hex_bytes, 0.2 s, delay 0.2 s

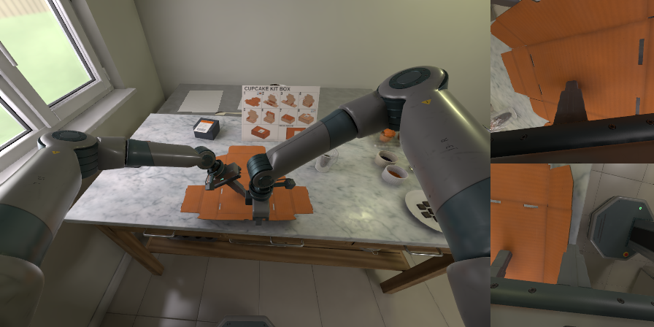R 47 609 324, 1 100 -2, -3 -2 -100, 0. L 0 655 478, 57 82 0, -82 57 2, 0. Base. Camera 1572, 0 70 71, 100 0 0

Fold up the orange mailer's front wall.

7E17148087F17A89BFFFF8057FE7FD800800800FEA800800800
